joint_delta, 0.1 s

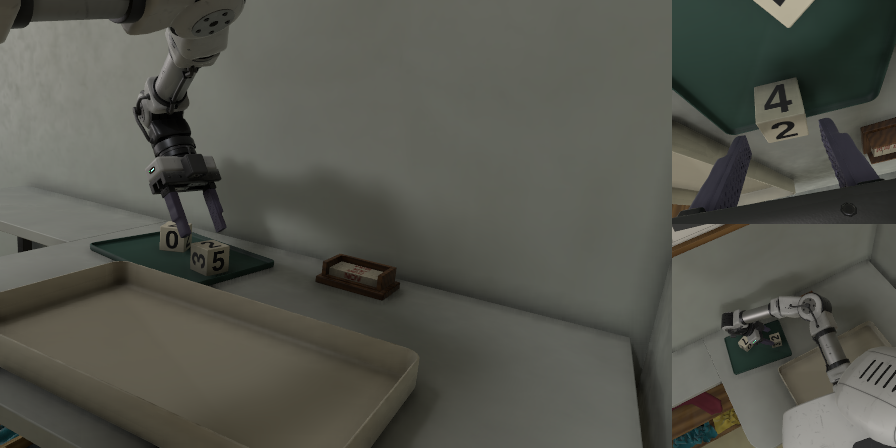R joints 5 106 -121 82 -80 97 -19, 745 162 74, -2 -58 -82, 100 -3 0, 61. Torso joints 604. Base. Camera 203 -515 299, 78 58 -23, 61 -79 10

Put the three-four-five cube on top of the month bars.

R502496498502497495501500 B500500500
